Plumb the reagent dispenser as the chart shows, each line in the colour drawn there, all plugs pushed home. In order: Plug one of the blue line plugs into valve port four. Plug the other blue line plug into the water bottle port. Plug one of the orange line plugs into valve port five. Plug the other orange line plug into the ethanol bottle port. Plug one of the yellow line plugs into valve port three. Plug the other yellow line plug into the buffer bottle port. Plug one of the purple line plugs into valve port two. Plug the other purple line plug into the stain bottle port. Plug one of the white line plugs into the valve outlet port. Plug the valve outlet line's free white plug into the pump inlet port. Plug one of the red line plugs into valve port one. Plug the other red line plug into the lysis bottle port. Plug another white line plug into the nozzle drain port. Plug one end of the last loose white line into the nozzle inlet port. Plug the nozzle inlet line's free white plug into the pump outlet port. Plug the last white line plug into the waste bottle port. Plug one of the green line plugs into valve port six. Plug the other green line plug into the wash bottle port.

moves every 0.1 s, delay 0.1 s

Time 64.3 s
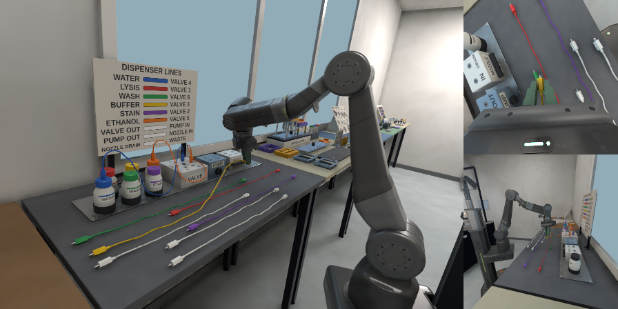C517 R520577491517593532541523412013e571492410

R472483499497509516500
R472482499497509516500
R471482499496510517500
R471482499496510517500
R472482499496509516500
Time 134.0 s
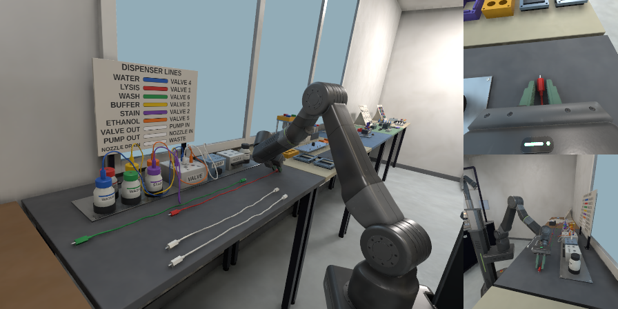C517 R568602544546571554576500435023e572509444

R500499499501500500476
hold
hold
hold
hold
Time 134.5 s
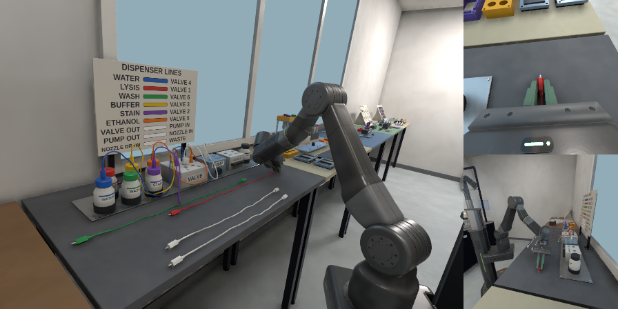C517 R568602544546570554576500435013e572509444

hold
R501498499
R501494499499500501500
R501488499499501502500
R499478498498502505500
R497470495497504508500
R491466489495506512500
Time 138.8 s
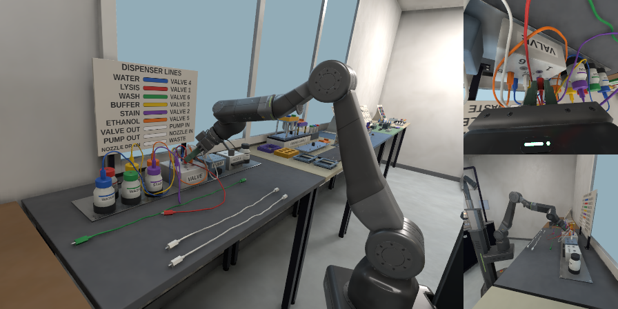C517 R464578480430571506492500400013e565497416

R501508500
R501510500
R500512499500500498500
R500514499
R500515499500500497500
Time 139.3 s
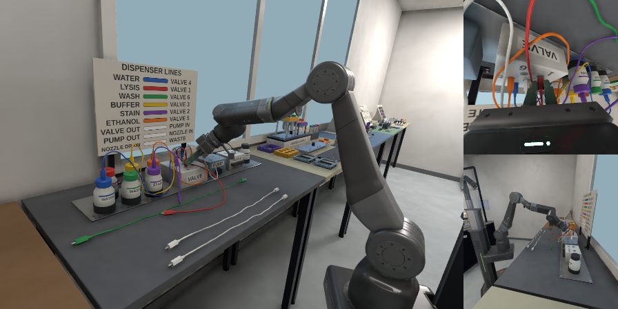C517 R464582481430571506492501400013e563498417

hold
hold
R500506499499500499500
R501502499499500500510
R501501499
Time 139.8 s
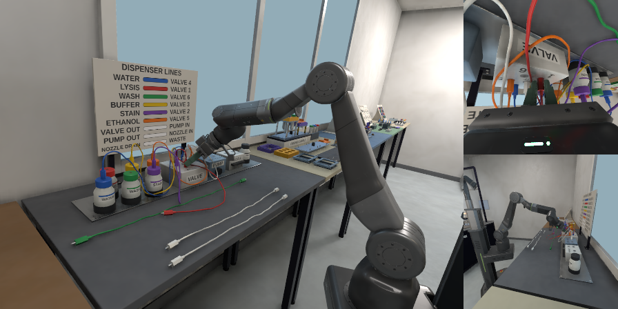C517 R464582481429570506491500400013e563498417

hold
hold
R501499499
R505495499500501500500
R509490499499503500500
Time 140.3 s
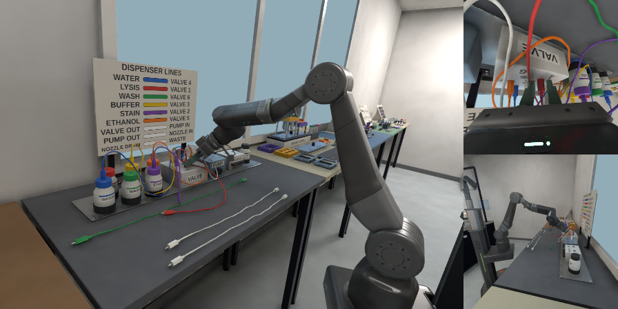C517 R464583481429571506491500400023e563498417

R515484498496505500500
R520480497494507500500
R523480498492510500500
R522480498491512500500
R521482498489513500500
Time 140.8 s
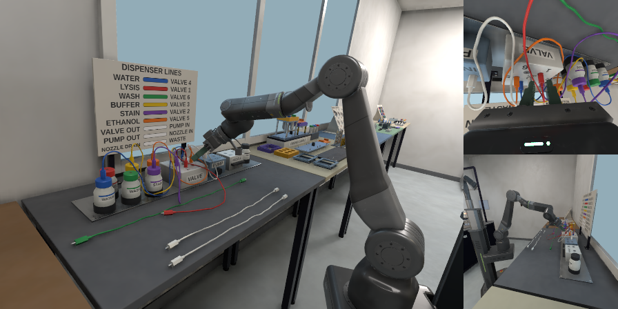C517 R473574480430571508478490403023e573492412

R519484497488514500500
R519485498488515500500
R519484497488515500504
R517485496488514500500
R514488493489514499500
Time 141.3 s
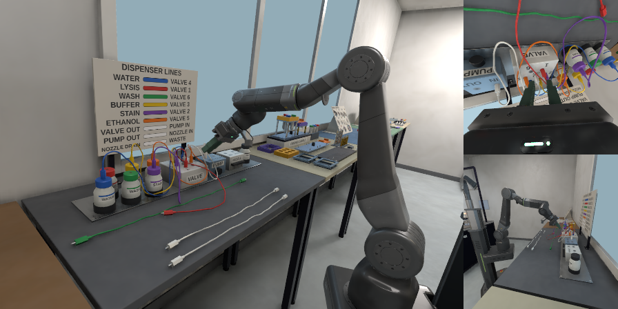C517 R483566478432573511454469417023e581488406

R509493488489515499500
R505496484488515500500
R502499481488514500500
R500500479488514500500
R499501477488514500500
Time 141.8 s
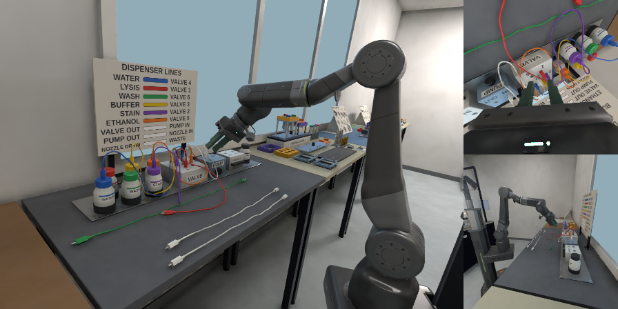C517 R486563471435575512435454440027e585485400

R500501477488515500500
R500501478489515500500
R499501478489514500500
R499501478488514500500
R499501478488515500500
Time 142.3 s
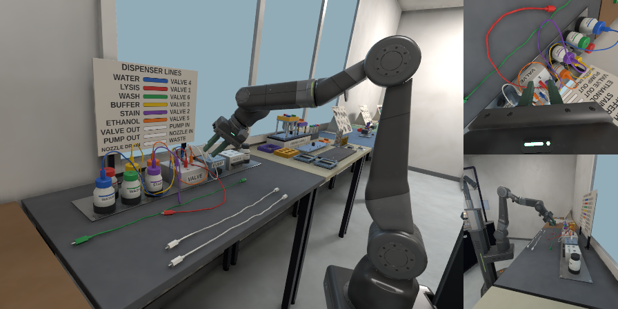C517 R485564461438577513424444467027e587484396

R499501478488515500500
R500501478488515500500
R499502479488514500500
R498503479488514500500
R496505481488515500500
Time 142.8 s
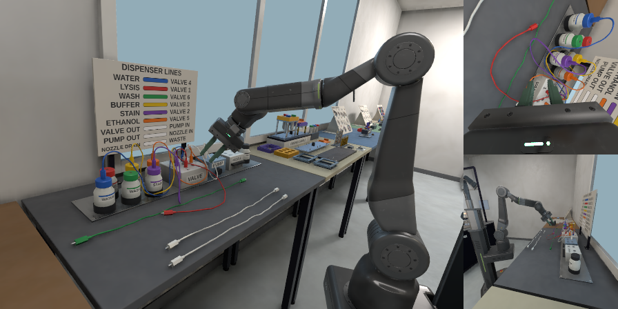C517 R484565448441580512420441506027e589483392

R495506482488515501500
R493509484488514500500
R492511485488514500500
R490512485488515500500
R491512485488515500500
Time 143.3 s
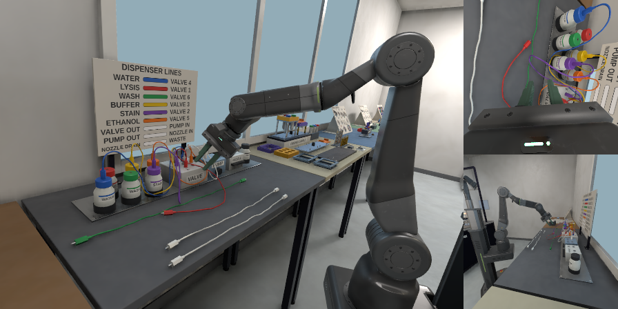C517 R480570439444582510427445540027e585484391

R491512485489514500500
R491512486489514500500
R490512486488514500500
R490512486488515501500
R491512486488515501500
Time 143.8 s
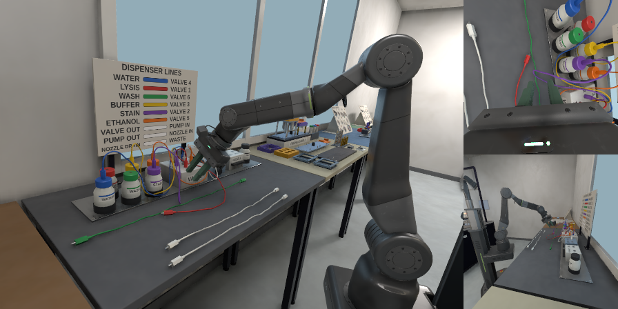C517 R474577432446584506442457569027e579486391

R492511485488514500500
R491511486488514500500
R491512486488514500500
R491513488488515500500
R492514491488515500500
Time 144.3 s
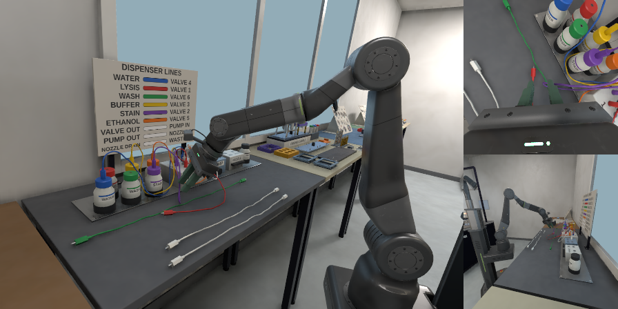C517 R469584425446584502464474589027e573488391

R493516494489514500500
R493517497489514500500
R494517498489513500500
R495514499490512501500
R497510500493509501500
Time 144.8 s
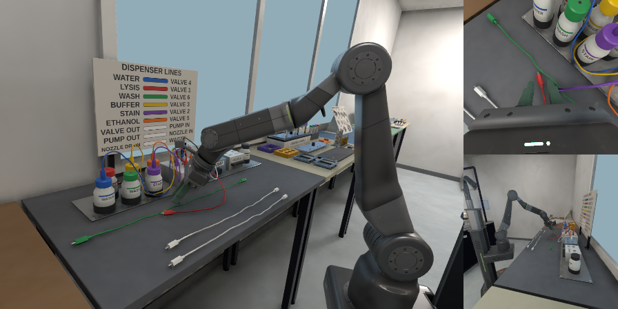C517 R464593423446584499489494599027e566491392

R498506500496505500500
R499503500498502500500
hold
hold
hold
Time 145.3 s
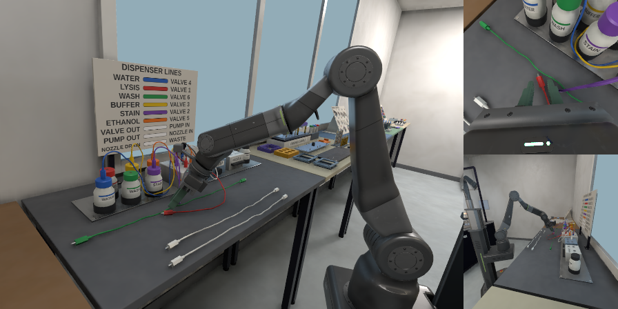C517 R463595423445584498496500600027e564492393

R500503500
R499508500
R497513500
R496515500
R497512500
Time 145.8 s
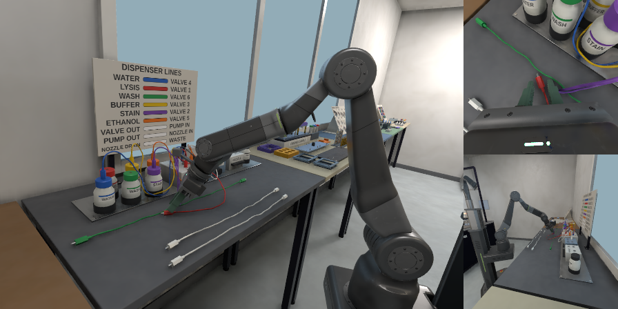C517 R462601423446584498495500600027e560494393

R499506500
R501502500
hold
hold
R501499500500500500472
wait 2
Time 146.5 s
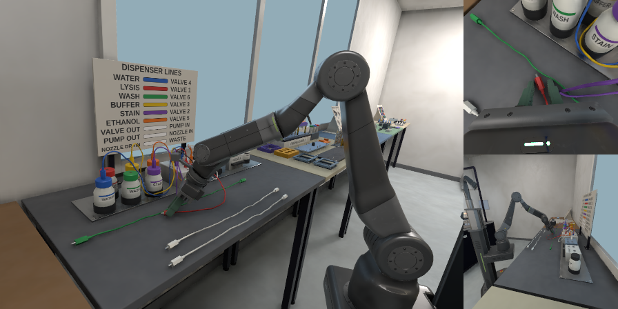C517 R461602423446584498495500600027e559494394

hold
hold
hold
hold
R501497499501500500500
R501493499502498499500
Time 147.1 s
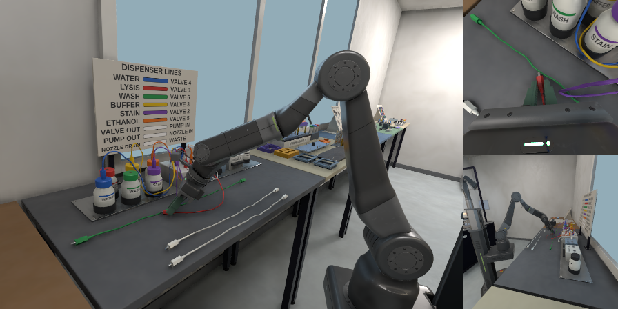C517 R461602423446584498495499600013e559494394

R502485499505495499500
R503480498508493498500
R504477496510490497500
R504476496512488496500
R502476498513487496500
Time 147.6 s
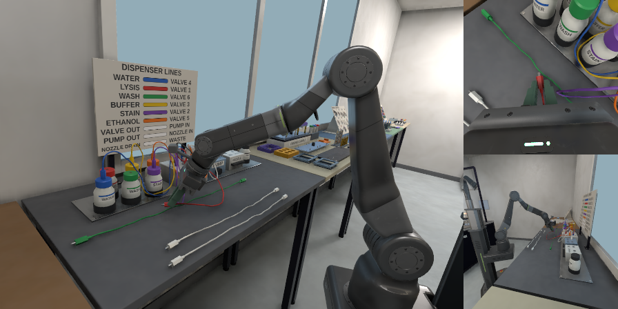C517 R462593422449586502482487598013e563492391

R498477499514487496500
R493480500514487496500
R490481502514487496500
R488481503513487496500
R488482503513487496500
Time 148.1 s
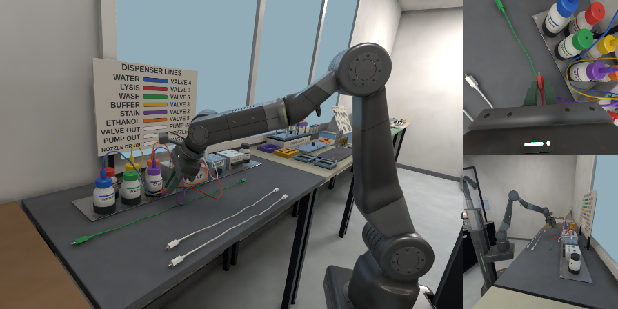C517 R458581422456589514456465583013e564491388

R488482503514487496500
R487482503514487496500
R487481503513487496500
R487482503513487496500
R487482504514487496500
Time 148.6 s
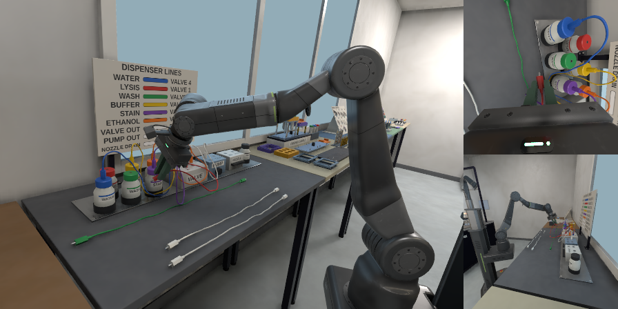C517 R451572424459588525435452559013e560493387

R487482503514487496500
R487481503514487496500
R488481503514487496500
R488482504513487496500
R487482503513487497500
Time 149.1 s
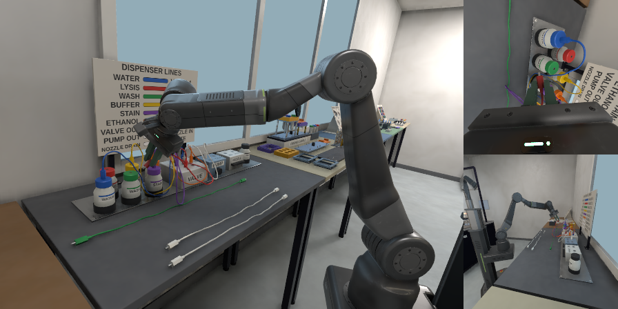C517 R444563426459583536419448528013e556495385

R487482503514487496500
R487482503514487496500
R487483503513487496500
R486485504513487496500
R484489505514487496500
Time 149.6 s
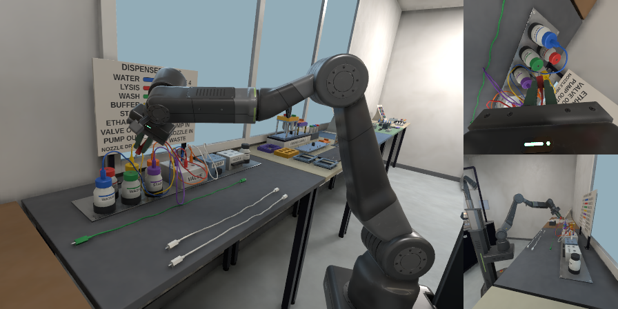C517 R436554428455577546412452495013e552498384

R482494505514487496500
R481497505513486497500
R480500506513486497500
R480501506514487496500
R479501506514487496500
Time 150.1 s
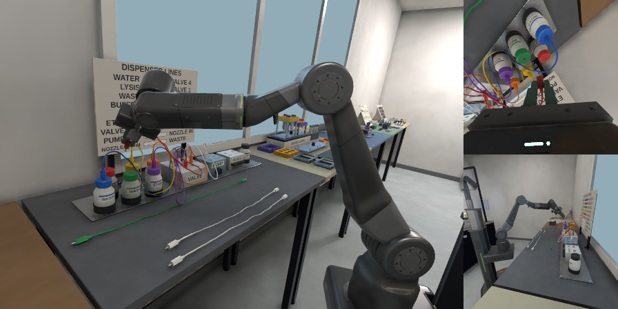C517 R426553431449569552414465462013e545503385

R479501506514487496500
R480501506513487496500
R480502505513487497500
R482505505513487497500
R485510505513487496500
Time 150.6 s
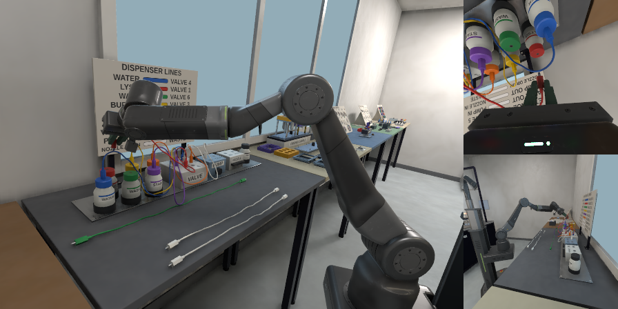C517 R414555435441560555425485436013e538508386

R488516506513488496500
R491523506510490497500
R493527506507493498500
R494524506504496499500
R495519505
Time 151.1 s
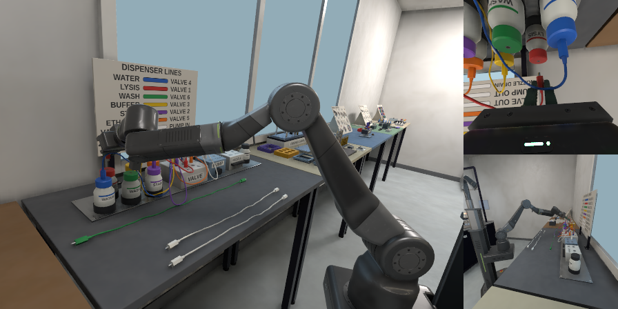C517 R409566438436554554435500424013e533513389

R496512504
R497506503
hold
hold
hold
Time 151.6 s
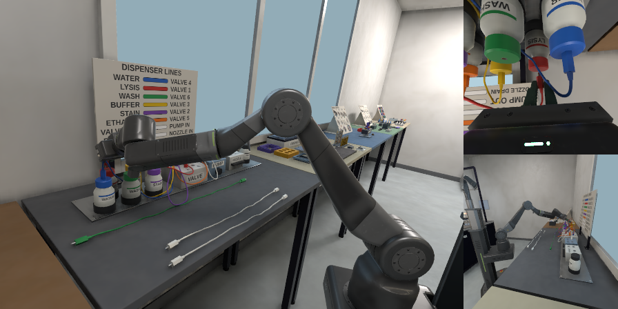C517 R407570439436554554435500424013e531515390

hold
hold
R501499501
hold
hold
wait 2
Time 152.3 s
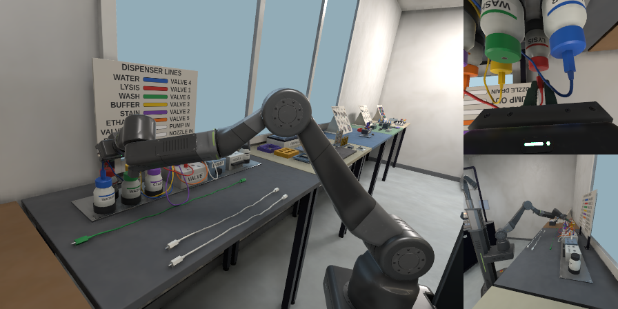C517 R407570439436554554435500424013e531515390

R502500500499500502500
R503502499498500503500
R503505500497500502500
R501508500
R501510500498500500500
R501512500498500499500
